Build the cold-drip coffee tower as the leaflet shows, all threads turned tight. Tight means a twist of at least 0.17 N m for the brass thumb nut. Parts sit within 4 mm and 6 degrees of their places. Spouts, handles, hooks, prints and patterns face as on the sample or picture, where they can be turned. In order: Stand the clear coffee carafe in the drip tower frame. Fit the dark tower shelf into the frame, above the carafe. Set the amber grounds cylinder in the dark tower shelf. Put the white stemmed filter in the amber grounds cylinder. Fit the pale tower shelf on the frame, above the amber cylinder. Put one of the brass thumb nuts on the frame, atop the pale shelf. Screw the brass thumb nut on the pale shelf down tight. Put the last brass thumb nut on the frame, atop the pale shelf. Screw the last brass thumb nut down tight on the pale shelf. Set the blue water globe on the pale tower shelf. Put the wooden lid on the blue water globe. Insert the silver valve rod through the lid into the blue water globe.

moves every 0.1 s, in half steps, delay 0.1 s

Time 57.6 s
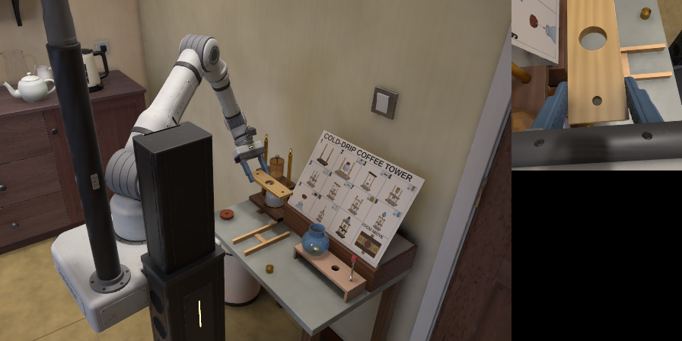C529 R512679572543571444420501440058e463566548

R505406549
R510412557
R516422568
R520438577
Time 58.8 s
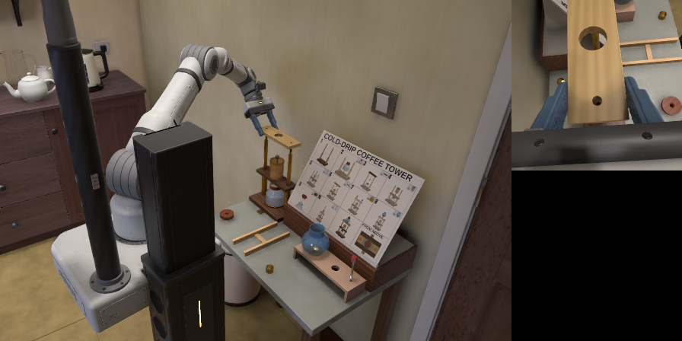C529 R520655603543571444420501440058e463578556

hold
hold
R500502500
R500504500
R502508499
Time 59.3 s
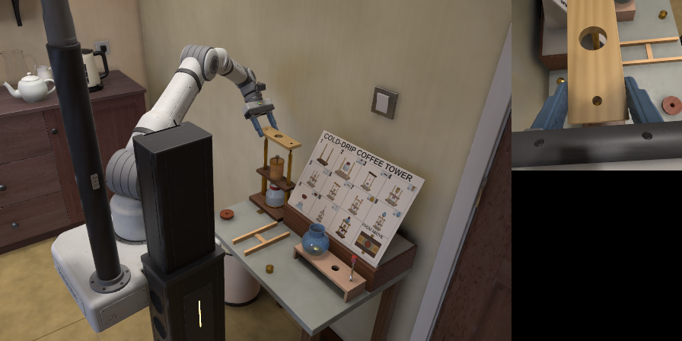C529 R519655603543571444420501440058e463578556

R501508497
R499510498
R500508500
R501510502
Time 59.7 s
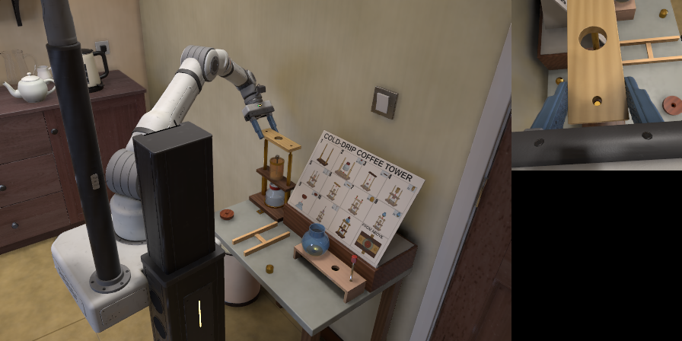C529 R519658603543571444420501440058e464579556

R501508502
R500508500
R499508498
R499510498
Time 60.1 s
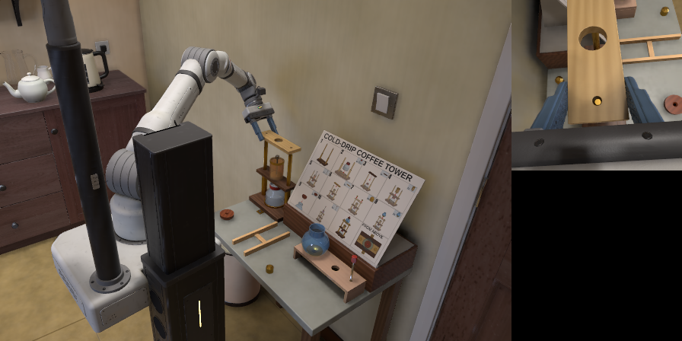C529 R520660603543571444420501440058e464580557

R500510500
R500510500
R500508500
R500508500
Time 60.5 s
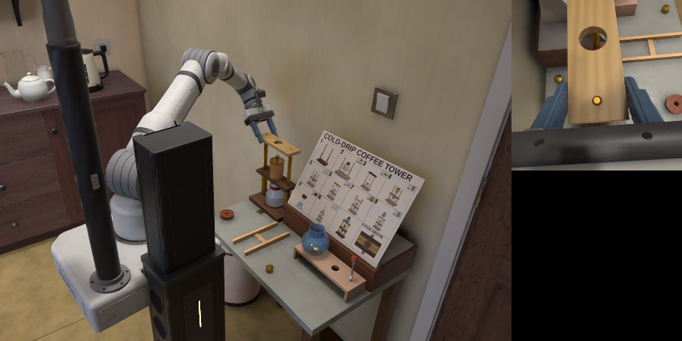C529 R520662603543571444420501440058e464581558

R500508500
R500506500
hold
hold
R500502500500500500516
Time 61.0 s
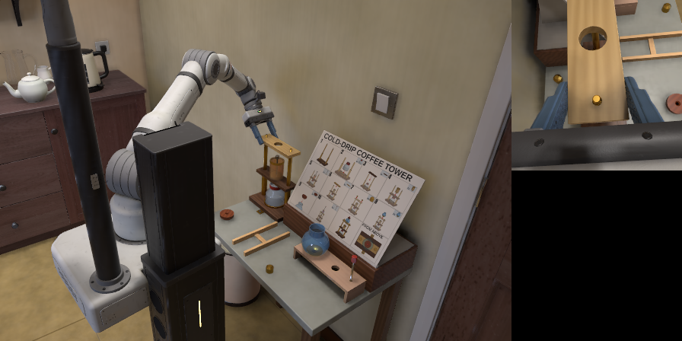C529 R520663603543571444420501440058e464582558

hold
hold
hold
hold
hold
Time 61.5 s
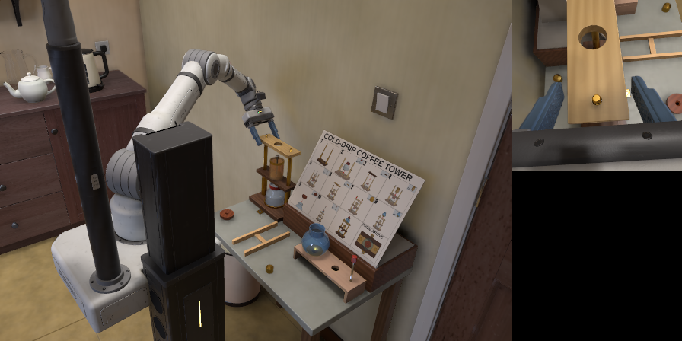C529 R520664603543570444420501440074e464582558

hold
hold
R496492505
R490484511
R486476518
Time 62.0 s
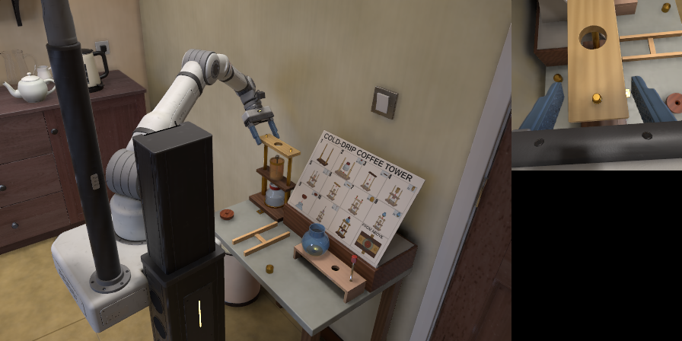C529 R519663604543571444420501440074e464582558

R482470523
R472472520
R460476511
R442480498
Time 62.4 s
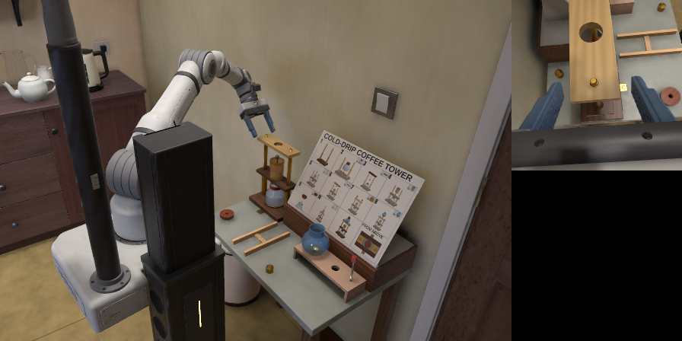C529 R512656608543571444420501440074e460581559

R429486488
R419490480
R417492477
R426492480
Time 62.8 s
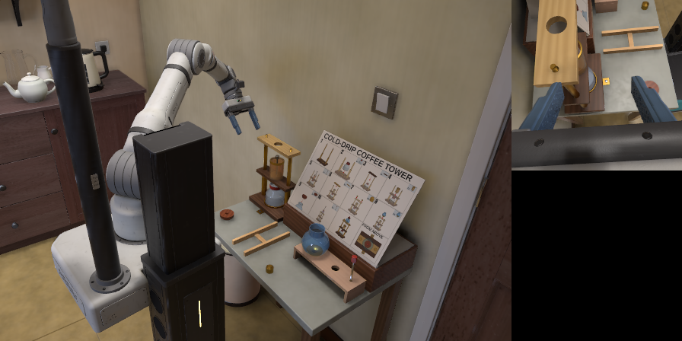C529 R498654605543571444420501440074e453574557

R439494486
R458498489
R474498493
R489498497
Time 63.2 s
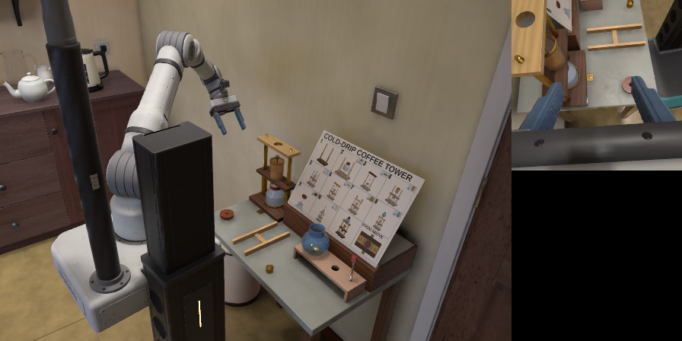C529 R486653602543571444420501440074e447568554

hold
R500500500
hold
hold
B505500499
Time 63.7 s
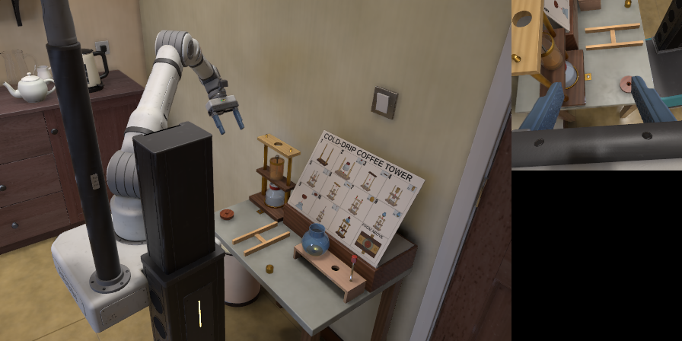C529 R485653602543571444420501440074e446568554

B514500498
B523500497
B531500494
B537500492
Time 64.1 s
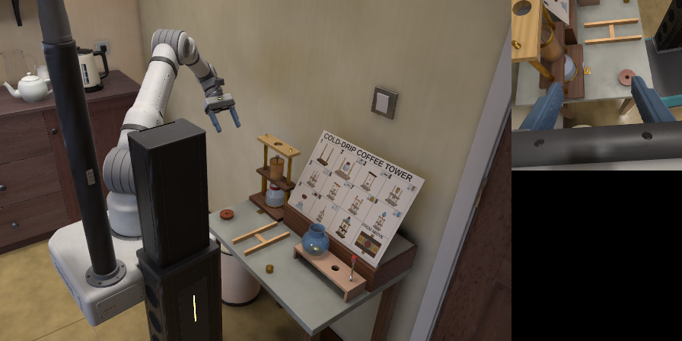C529 R481653608543571444420501440074e442568558

B542499490
B545499489
B546499490
B544499491
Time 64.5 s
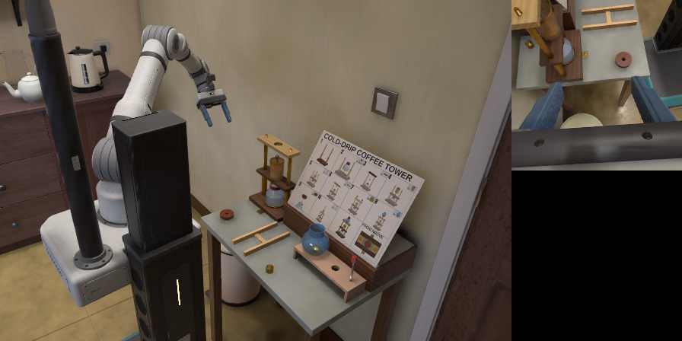C529 R470653622542571443419501442074e429568575

B539499492
B533498493
B525498496
B516497501
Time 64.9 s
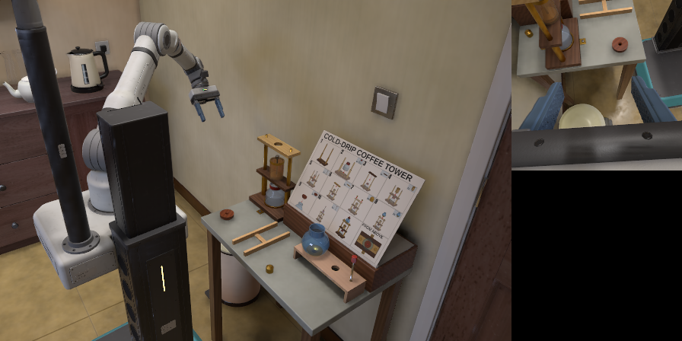C529 R464653631540571442417501444074e423568584

B507497502
B506497498
B512497489
B521497478
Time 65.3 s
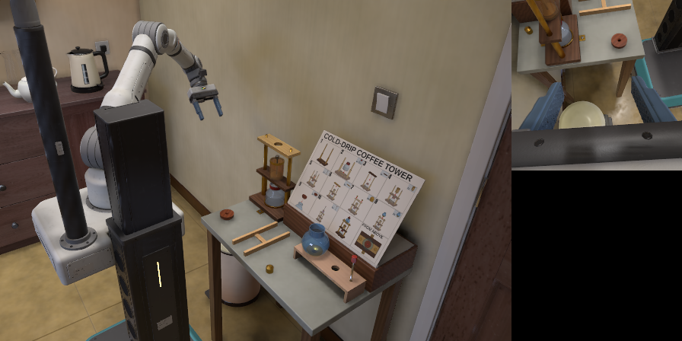C529 R463653633540571442417501444074e420568588

R499502503 B529497469
B536497461
B542496454
B546496449
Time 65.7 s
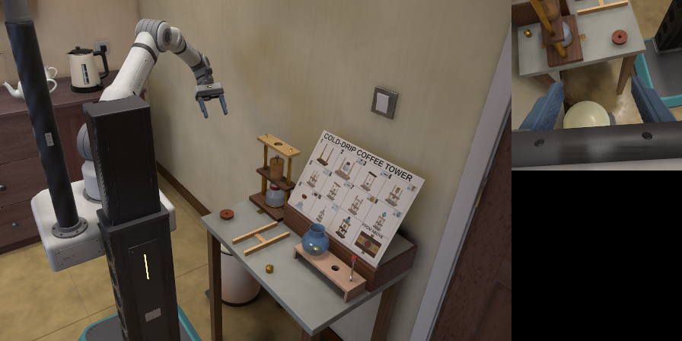C529 R467653639534571438412501452074e421568596

R500502500 B548495446
B547494446
R502500499 B546493448
B542493453
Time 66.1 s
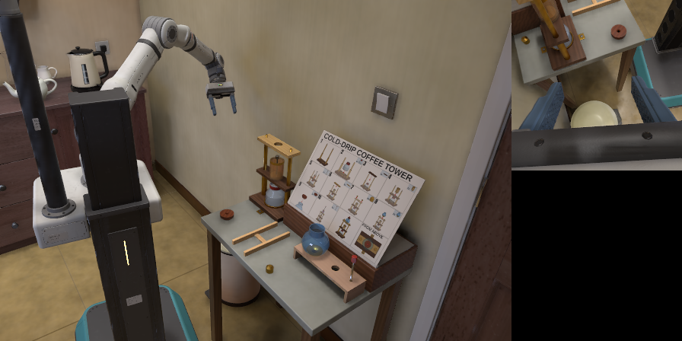C529 R477653646523571433405501469074e425568613

B538492462
R500500500 B532490473
B524490483
R498500501 B516489492
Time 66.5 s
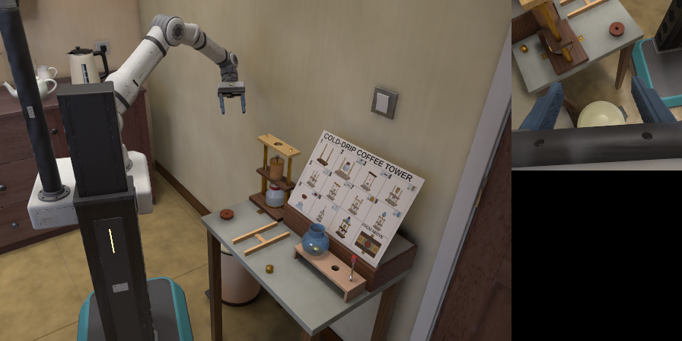C529 R484653648515571431402501479074e428568620

B508488501
hold
hold
R501498497
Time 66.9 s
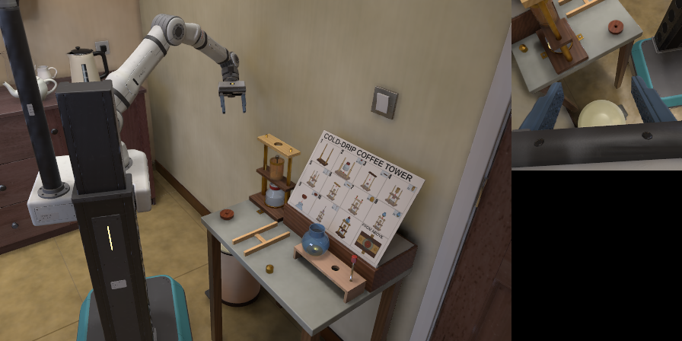C529 R484653649515571431402501480074e428568623

hold
hold
R508502495500500500471 B500500500
R519506486
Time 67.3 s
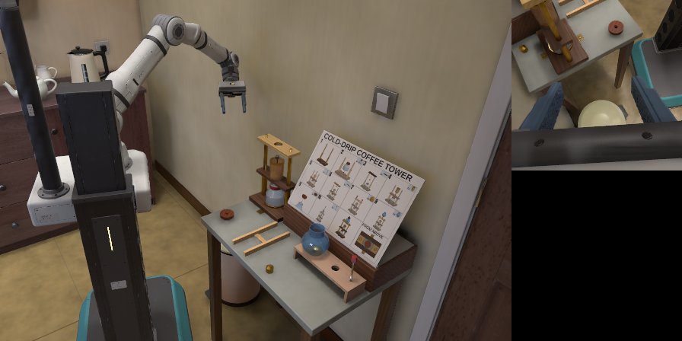C529 R484653649515571431402501480074e428568622

R539516471
R551530468497496499500
R564546462494490499500
R572554453494484499500
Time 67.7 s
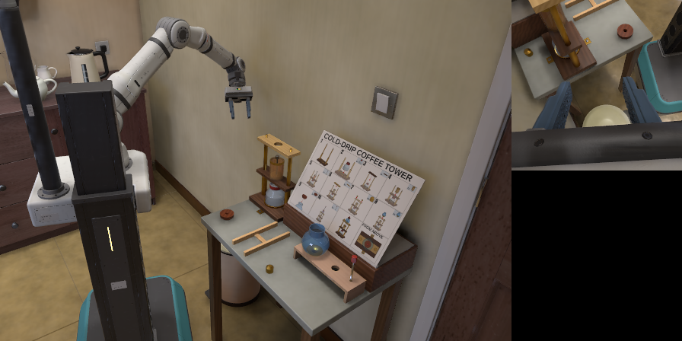C529 R493658643516570430402501478050e432570621

R577558449493480497500
R579560453492478495500
R580558455492478495500
R580558455492478498500
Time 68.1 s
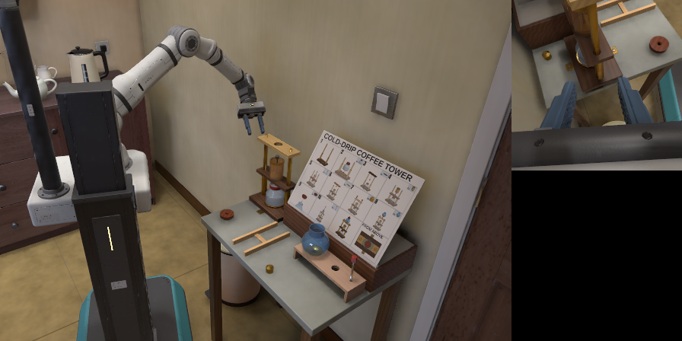C529 R510671633528565430407501464045e440577620

R580558455492476495500
R583558455492476495500
R581556456492478495500
R580556455494478494500
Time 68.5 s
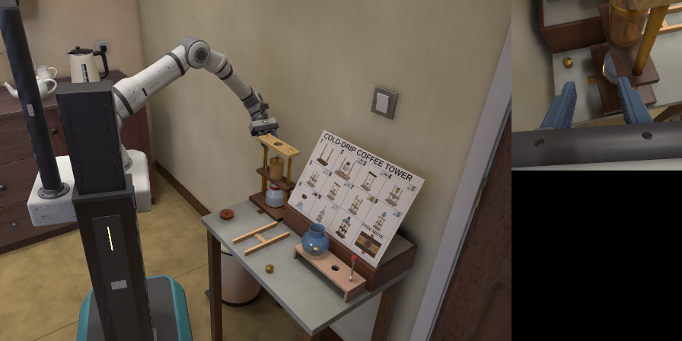C529 R527683623540560431414500449045e449586617

R578556456494478494500
R575554458494478494500
R565548464494480494500
R553542467494484494500
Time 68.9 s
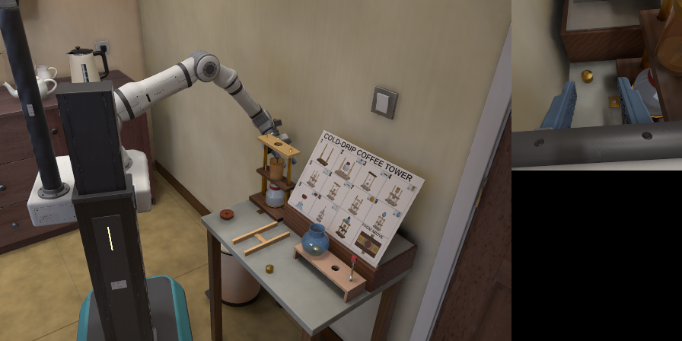C529 R544695613553556436423500437045e458596613

R547538470497486495500
R545540470497486495500
R541542467497486495500
R537542469498488497500
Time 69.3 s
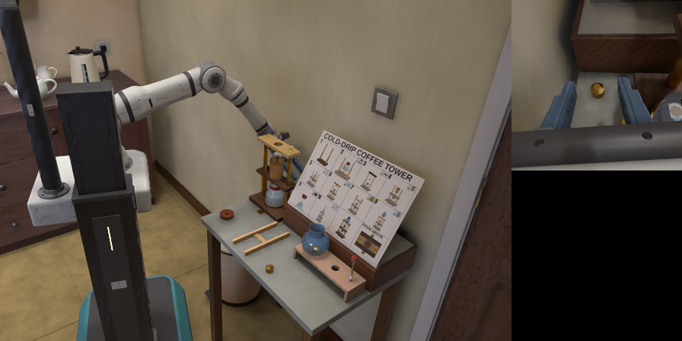C529 R554704606561551440430500429045e464604609

R536544471499492498500
R531546474499496498500
R521538480499498498500
R509526492
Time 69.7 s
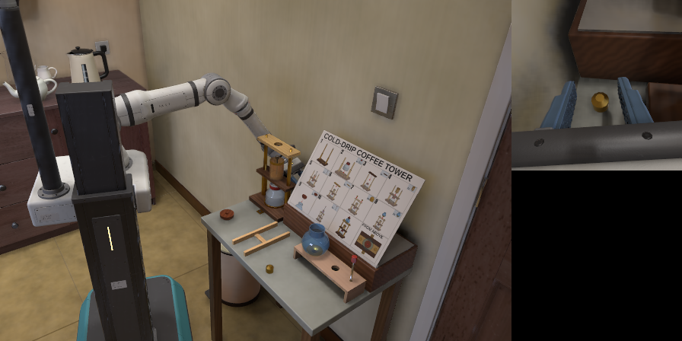C529 R561715600565550442433500426045e469616604

R503512498
hold
hold
hold
hold
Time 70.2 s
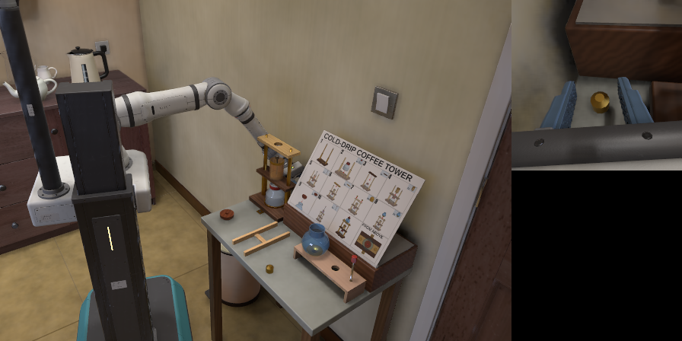C529 R562716600565550442433500425045e469618604

R501506497
R502514496
R504524495
R506528494
R505528492
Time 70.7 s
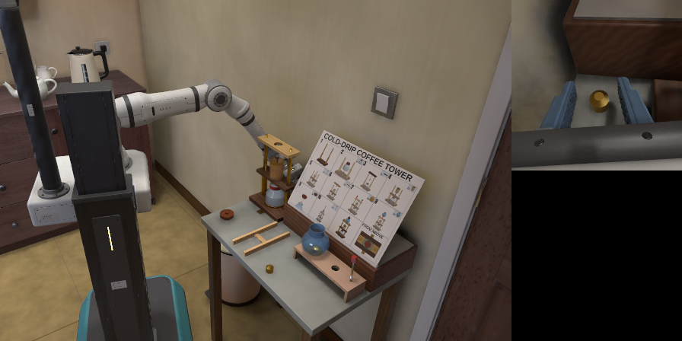C529 R562719599565550442433500425045e469620604

R504524495
R503522498
R503516498
R502508499
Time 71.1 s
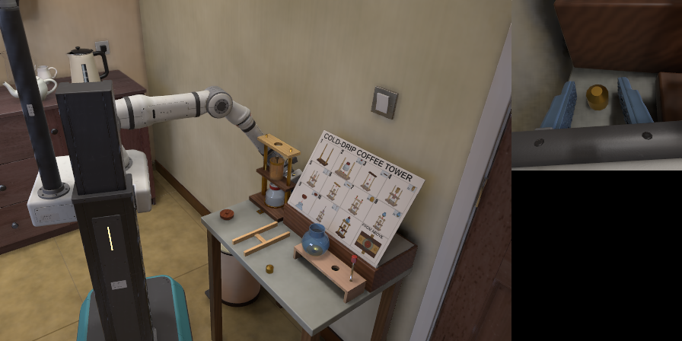C529 R563725598565550442433500425045e470626603

R500502500
hold
hold
R500500500500500500472
hold
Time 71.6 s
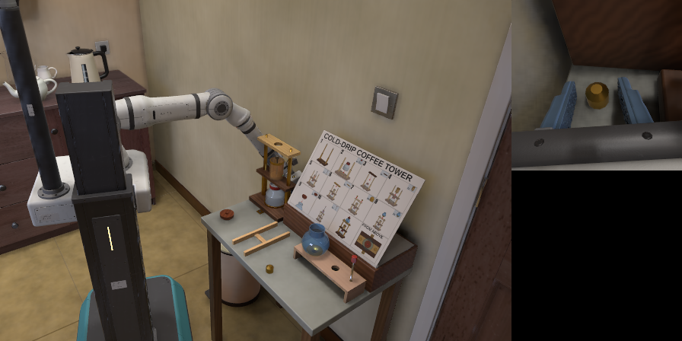C529 R563726598565550442433500425045e470627603

hold
hold
hold
hold
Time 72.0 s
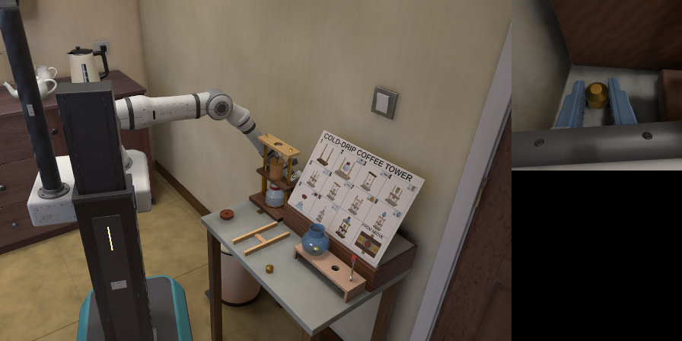C529 R563726598565550442433500425024e470627603

R500494500
R500484500500500500492
R494478506
R483480515
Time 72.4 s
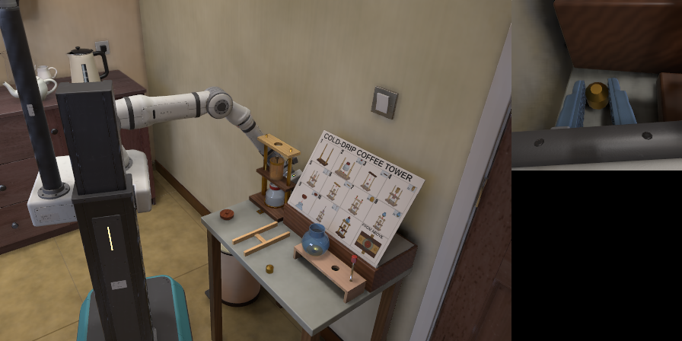C529 R563724598565550442433500425024e470626603

R472484527
R462486538500502500500
R456488542500504500500
R455490545500504500500
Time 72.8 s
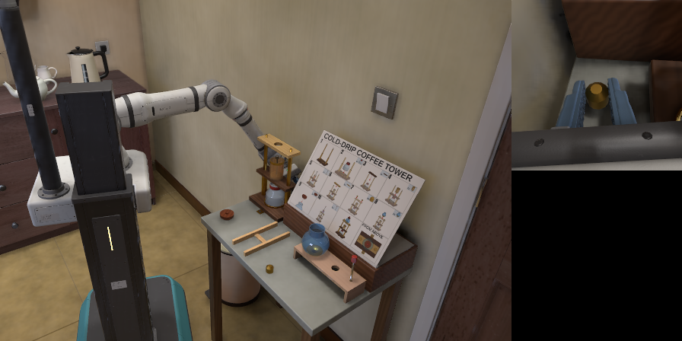C529 R555720606564550442433501426024e467620609

R453492546500504500500
R452492544498506501500
R449490546500508500500
R446486550500508500500
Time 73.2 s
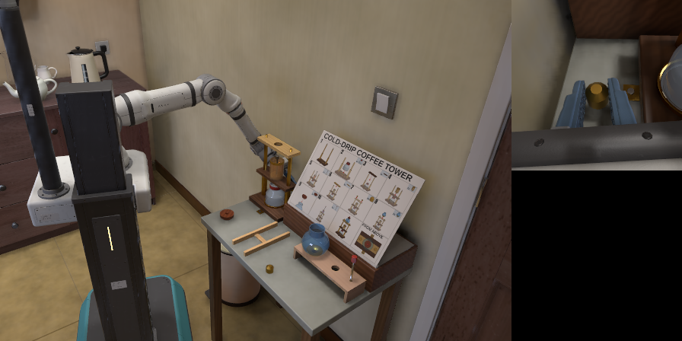C529 R546719614562550439430500428024e463618614

R441478556500508500500
R436466559500508500500
R440448554500508500500
R448428545500510500500
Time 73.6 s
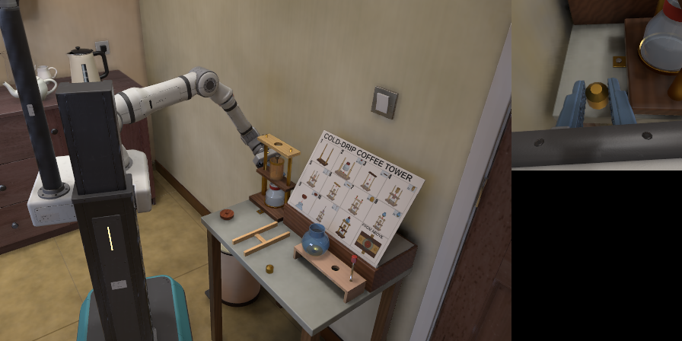C529 R533713626559550436426501432024e455613622

R458414531500510500500
R471404518500510500500
R484398505498510501500
R495396496498510501500
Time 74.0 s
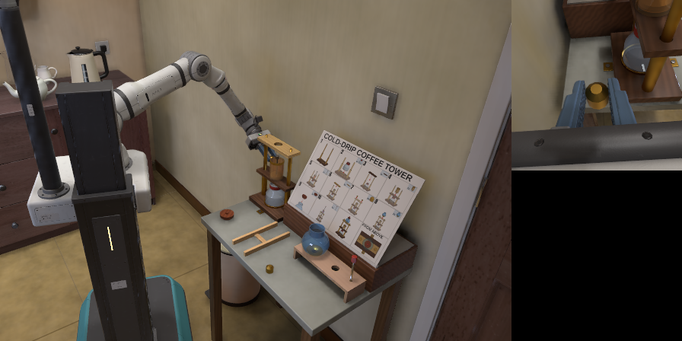C529 R525694632554550432422501438024e448600626

R500396488500510500500
R500396481500510500500
R498396475500510500500
R494398468500510500500
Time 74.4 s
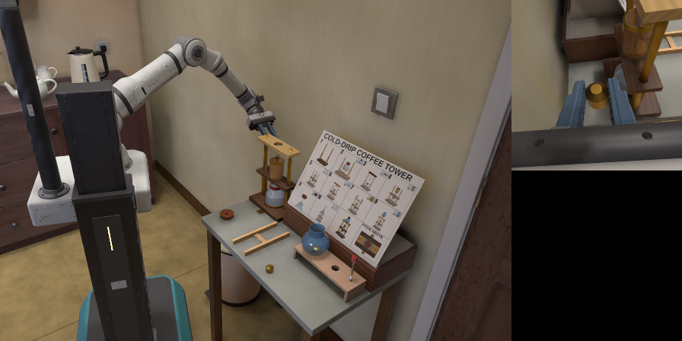C529 R525672629549550429418500443024e445585621

R491406459500510500500
R488416446499508498500
R483432435499508498500
R478450427498506501500
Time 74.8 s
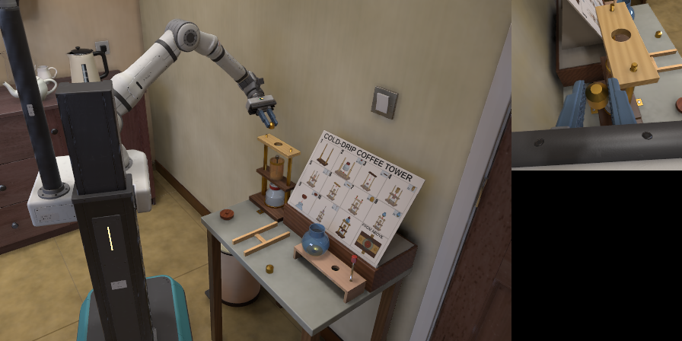C529 R522652619545550426414501449024e441570613

R480474430
R484496444
R490510466
R496518486
